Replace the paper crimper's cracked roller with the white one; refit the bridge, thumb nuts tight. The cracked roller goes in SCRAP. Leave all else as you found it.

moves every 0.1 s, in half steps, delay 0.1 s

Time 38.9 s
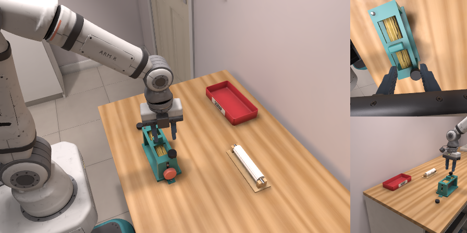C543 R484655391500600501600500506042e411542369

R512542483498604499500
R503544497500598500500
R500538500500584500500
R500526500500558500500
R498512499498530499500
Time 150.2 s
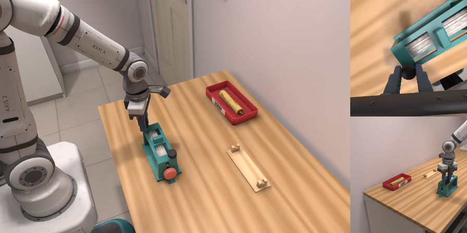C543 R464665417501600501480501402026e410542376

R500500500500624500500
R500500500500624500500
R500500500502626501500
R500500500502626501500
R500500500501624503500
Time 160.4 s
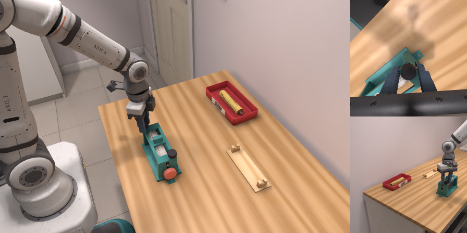C543 R464665417500600501511499599034e410543376

R500498500498376499500
R500500500500376500500
R500500500500376500500
R500500500500376500500
R500500500499376497500
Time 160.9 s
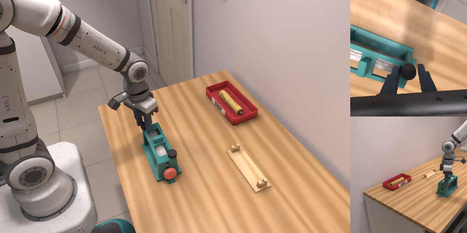C543 R464665417500600501418499557034e410543376

R500500500501376498500
R500500500500376500500
R500500500500376500500
R500500500498374499500
R500498500501374498500
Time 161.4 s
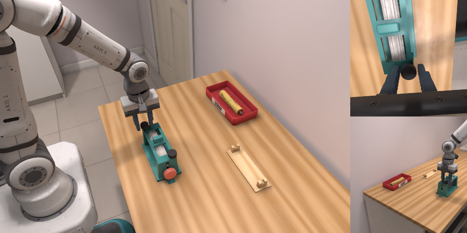C543 R464665417500600501411500455034e410543376

R500500500500376500500
R501500498500376500500
R500500500500376500500
R500500500501402498467
R500500500501448498500
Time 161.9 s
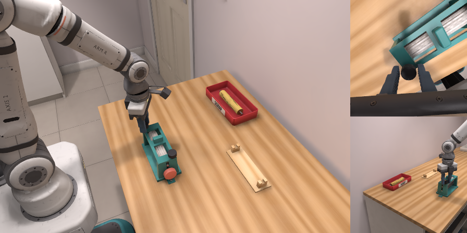C543 R464665417500600501497501400034e410543376

R500500500500484500500
hold
R500498500500500500500
hold
R500500500500526500500
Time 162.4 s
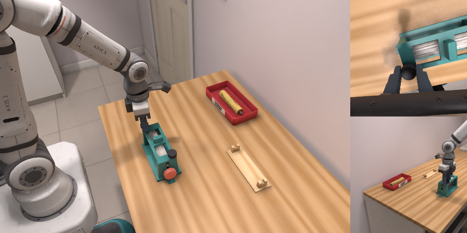C543 R464665417500600501521501402026e410543376

R500500500500572500500
R500500500500608500500
R500500500500622500500
R500500500500624500500
R500500500500624500500
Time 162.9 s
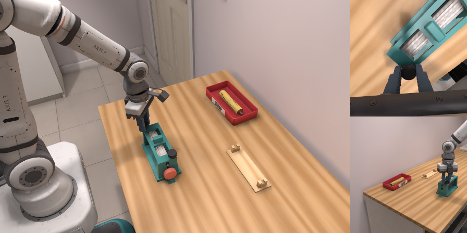C543 R464665417501600501459501409026e410543376

R500500500502624501500
R500500500502624501500
R500500500502626501500
R500500500499626502500
R500500500501624503500
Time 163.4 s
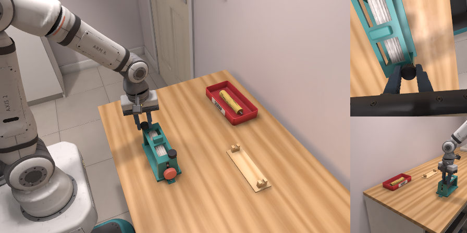C543 R464665417501600501400501492026e410543376

R500500500502624501500
R500500500502624501500
R500500500501626503500
R500500500501624503500
R500500500502624501500
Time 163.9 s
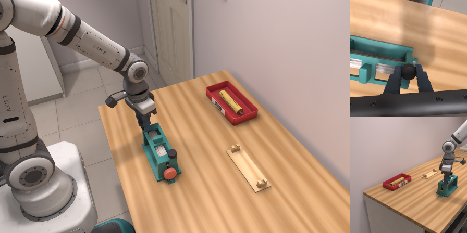C543 R464665417501600500446500584026e410543376

R500500500502624501500
R500500500502626501500
R500500500502626501500
R500500500500624500500
R500500500500624500500
